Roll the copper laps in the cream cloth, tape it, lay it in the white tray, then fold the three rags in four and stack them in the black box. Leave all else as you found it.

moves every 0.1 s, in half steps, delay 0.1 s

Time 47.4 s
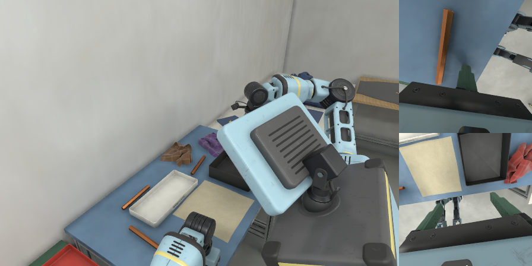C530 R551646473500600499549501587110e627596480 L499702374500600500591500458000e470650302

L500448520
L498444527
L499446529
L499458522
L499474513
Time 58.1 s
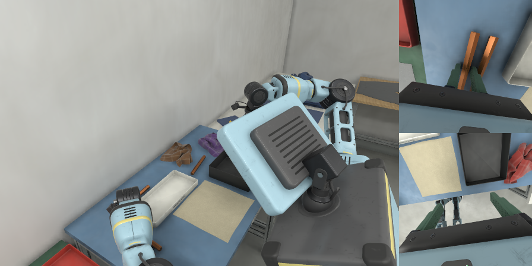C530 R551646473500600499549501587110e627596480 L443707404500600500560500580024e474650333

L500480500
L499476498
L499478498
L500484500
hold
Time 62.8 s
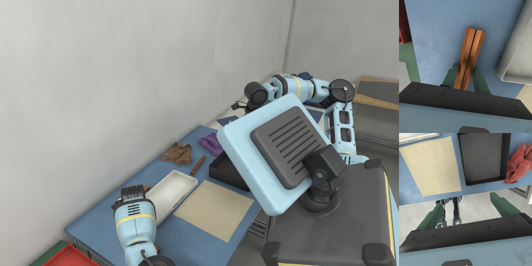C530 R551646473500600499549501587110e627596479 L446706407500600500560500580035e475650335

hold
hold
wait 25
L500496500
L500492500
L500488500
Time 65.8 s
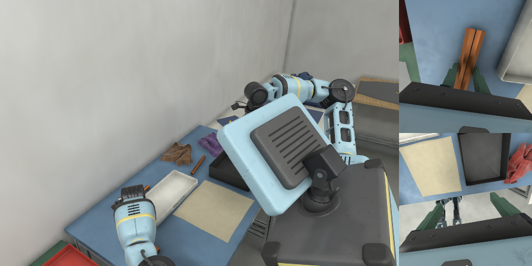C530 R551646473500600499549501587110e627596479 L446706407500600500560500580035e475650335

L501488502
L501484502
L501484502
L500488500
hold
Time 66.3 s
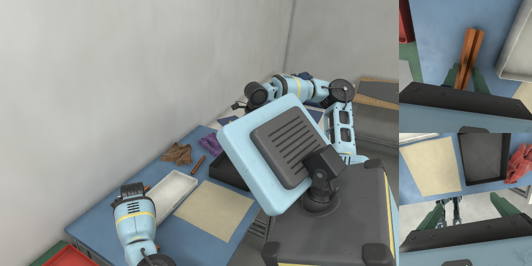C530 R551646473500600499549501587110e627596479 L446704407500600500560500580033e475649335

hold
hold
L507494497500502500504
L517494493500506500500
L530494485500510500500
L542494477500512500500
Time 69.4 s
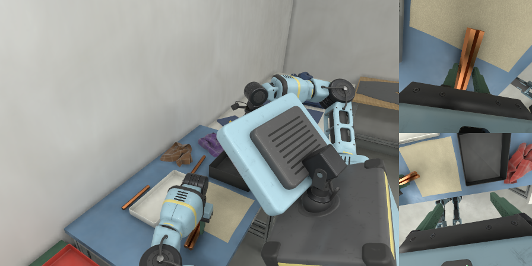C530 R551646473500600499549501587110e627596479 L497702417500600500592500462033e477648342

L527496532500522500500
L518496523502516499500
L513496514502510499500
hold
hold
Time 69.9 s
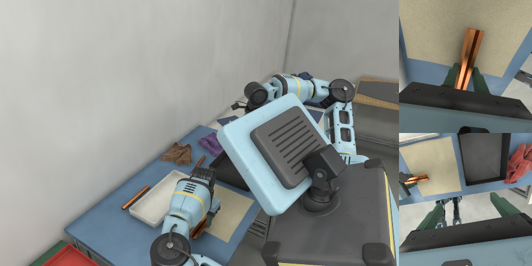C530 R551646473500600499549501587110e627596479 L503702424500600500584500446033e482648350

hold
hold
hold
hold
hold
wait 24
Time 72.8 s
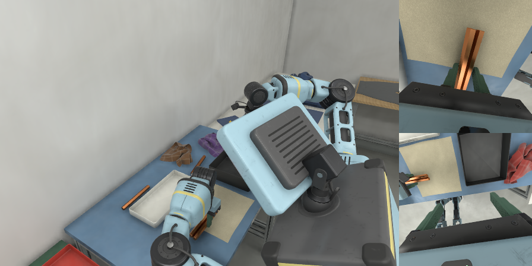C530 R551646473500600499549501587110e627596479 L503702424500600500584500446033e482648350

hold
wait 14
L501496502500502500500e502510504
Le502524506
L503496501e503530501
L508496508501500502500
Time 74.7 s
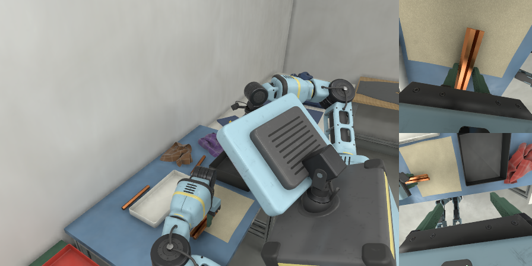C530 R551646473500600499550501587110e627596479 L503702425500600500584500445033e482651350

L517498519
L528500534502500504500
L536496548
L543496555504500505500
L543498555504500505500
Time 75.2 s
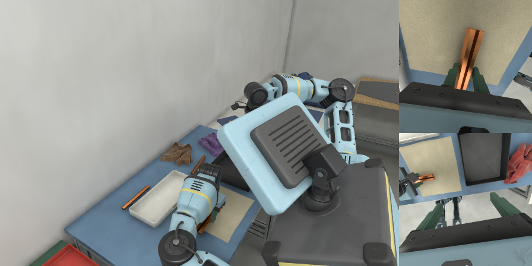C530 R551646473500600499549501587110e627596480 L509702432498600501584502445033e487653357

L542498552504500505500
L538498549
L529502537502500504500e535508531
L518506523e523514518
L508508509e511516506
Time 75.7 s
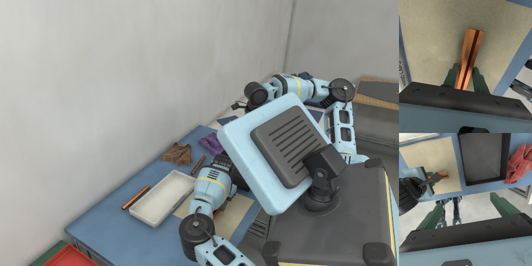C530 R551646473500600499550501587110e627596480 L519703445495600503583506445033e499653370

L501508502e502506499
L500508500e499504498
L500502500
L500504500
hold
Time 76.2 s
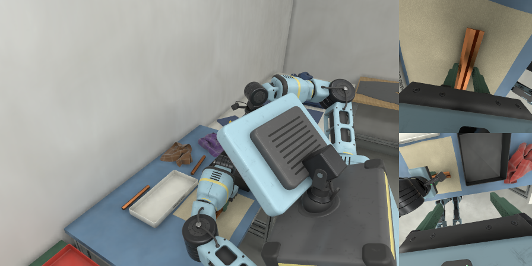C530 R551646473500600499549501587110e627596479 L520705446494600503583507445033e500656371

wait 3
L499504498500500500511
hold
L500502500
hold
hold
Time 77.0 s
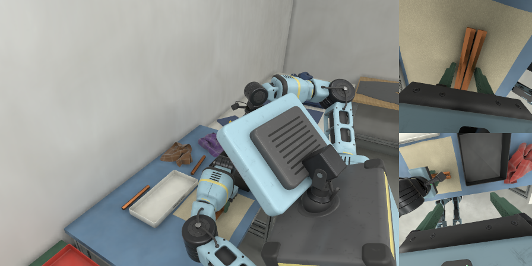C530 R551646473500600499549501587110e627596480 L520706446495600503583506445044e500656371

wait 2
B501499500
B502498499
B503497499
B504496499
B505495499
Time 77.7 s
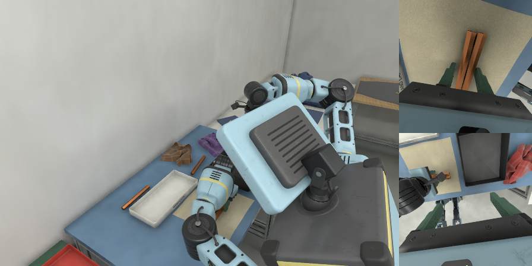C530 R551646474500600499550501587110e627596480 L520705448494600503583506445044e500656372

B505494498
B506493498
B507493498
B507493498
B507493498
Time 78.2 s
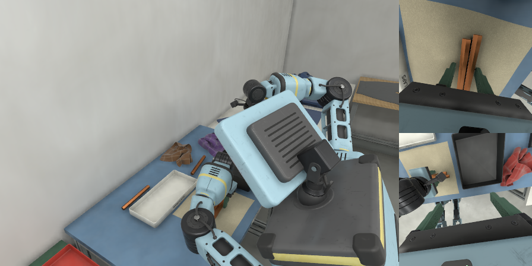C530 R550646480500600499550501586110e626596485 L520706453495600503583506444044e499656377

B507492498
B506493498
B506493498
B505494498
B505495499
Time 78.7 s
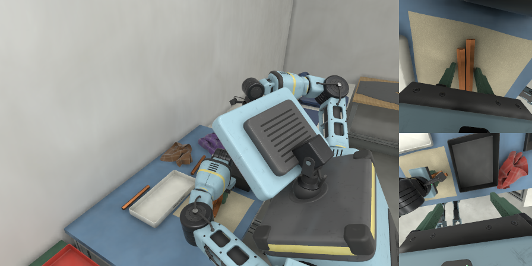C530 R550646485500600499551501586110e626596490 L519705459495600504583506444044e498656383

B504496499
B503497499
B502498499
hold
hold
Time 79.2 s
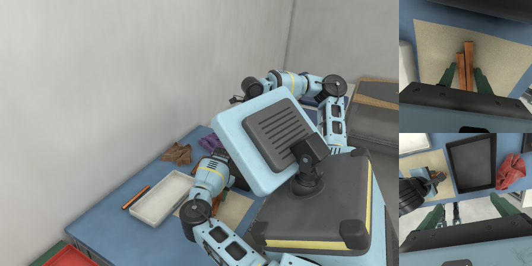C530 R550646488500600499551501586110e626596492 L519706461495600503582506444044e497656386

B501499500
B503497499
B504496499
B504495499
B505494499
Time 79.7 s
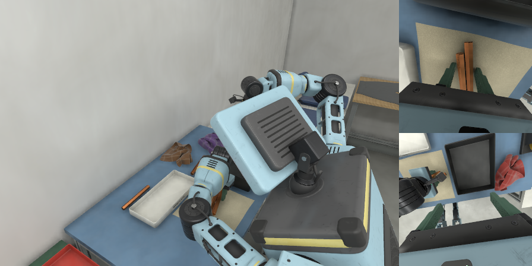C530 R550646489500600499551501586110e626596494 L519706463495600503582506443044e497656388

B506494498
B506493498
B507493498
B507493498
B507493498
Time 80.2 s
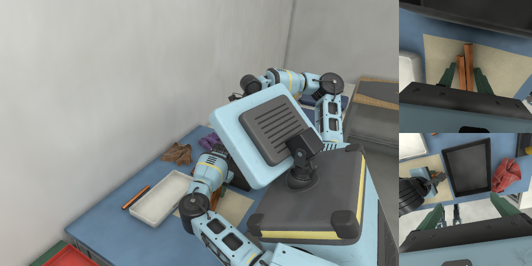C530 R550646494500600499552501585110e626596498 L518705469495600503582506443044e496656393

B507492498
B506493498
B506494498
B505494498
B505495498
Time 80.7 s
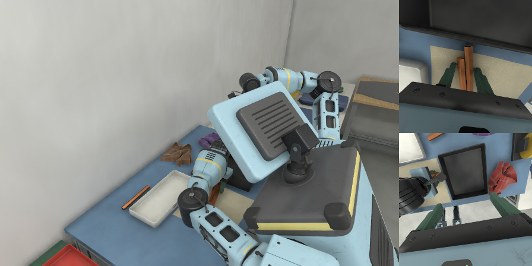C530 R549646500500600499553501585110e626596503 L518705474495600504581506442044e495656399

B504496499
B503497499
B502498499
hold
B500499500
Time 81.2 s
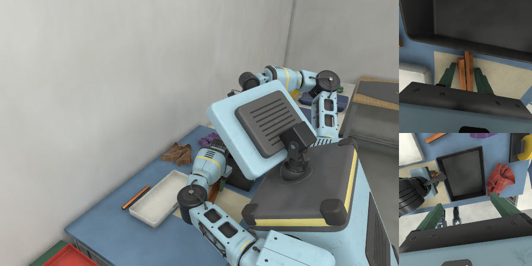C530 R549646503500600499553501585110e626596506 L518706477495600504581506442044e495656402

B501498500
B502497500
B503497499
B505496499
B506495498
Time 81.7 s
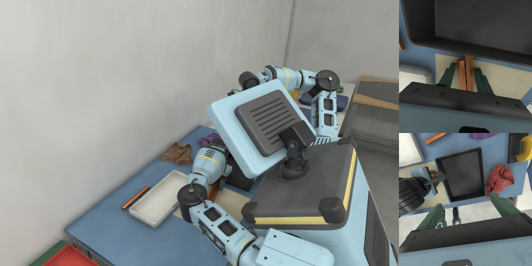C530 R550646504500600499553501585110e626596507 L518706479495600504581506442044e494656404

B506493498
B506493498
B506493498
B507493498
B507492498
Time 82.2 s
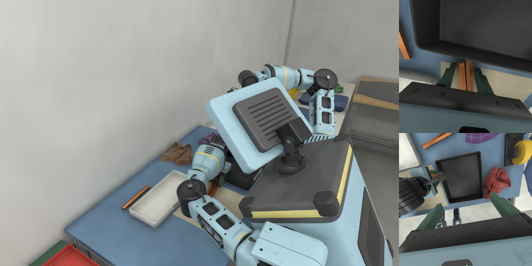C530 R549646509500600499554501584110e626596511 L518705484495600504581506441044e494656409

B507492498
B506493498
B506494498
B506494498
B505495499
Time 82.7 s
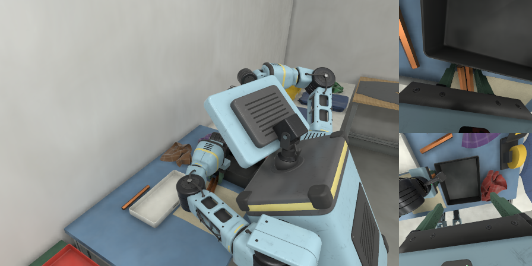C530 R549646515500600499554501584110e626596516 L517705490495600504580506440044e493656415

B504496499
B503497499
B502498499
hold
B501499500
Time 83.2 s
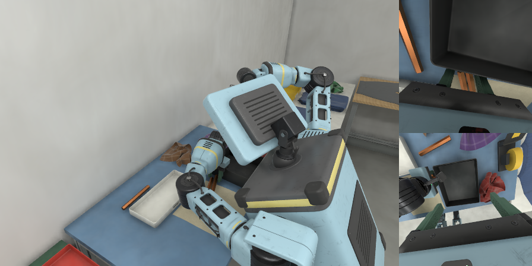C530 R549646518500600499555501584110e626596519 L517706493495600504580506440044e492656419

B502498500
B503496499
B505494498
B506493498
B507493498
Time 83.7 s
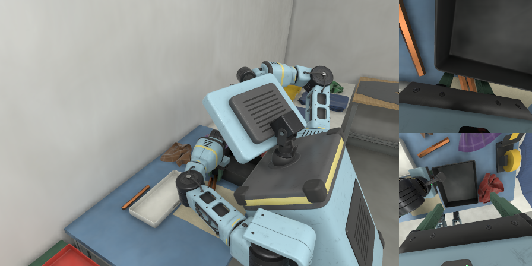C530 R549646520500600499555501583110e626596521 L517705495495600504580507440044e492656421

B506494498
B505495499
B503496499
L500500500
hold
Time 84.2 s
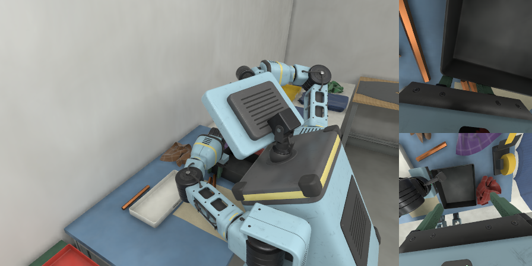C530 R549646524500600499556501583110e626596525 L517706500495600504579506439044e491656426

hold
hold
hold
hold
L499496498
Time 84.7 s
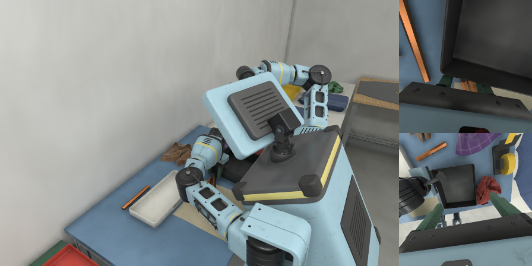C530 R549646524500600499556501583110e626596525 L517706500495600504579507439044e492656426

L497492497
L493486494
L491480489
L486472482
L480468474
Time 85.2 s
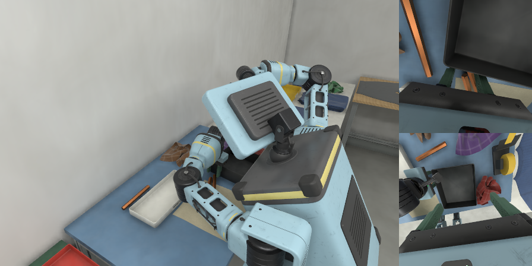C530 R549646524500600499556501583110e626596525 L515702498495600504579507440044e490655425

L476464465
L471460458
L464456452497498499500
L458454448497496497500e458474457
L455454445496494495500e456456449
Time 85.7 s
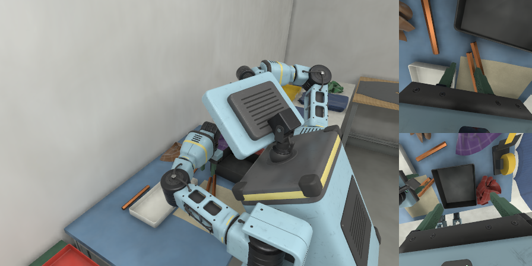C530 R549646524500600499556501583110e626596525 L507691487495600503580506440044e480651417

L451454443496494495500e456456443
L451456443496494495500e459454441
Re500502500 L456460447496494495500e468460446
L468464461498496496500e479474461
L481476476499498498500e488488477
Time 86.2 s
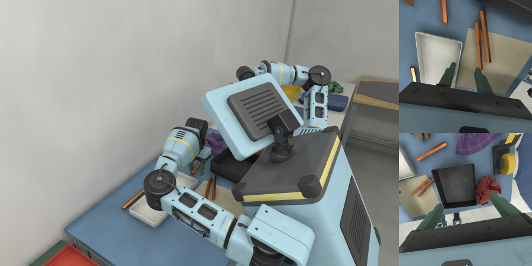C530 R549645524500600499556501583110e626597525 L495678472499600501583501445044e470640402

L490494487497498499500e494496492
hold
hold
hold
R496502500500494500460 L501502502500500500486
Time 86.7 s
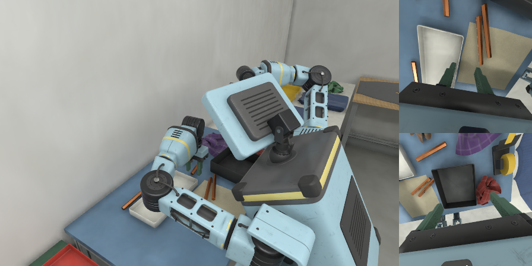C530 R549646524500600499556501583110e626597525 L493677470500600500584500445044e468638398

R489506500500488500460 L503506501500498500500
R478512501500480500460 L505510502500494500500
R471514497500474500460 L507510501500494500500
R466516497500470500467 L509512501500494500500
R467516499500466500500 L511512500500492500500
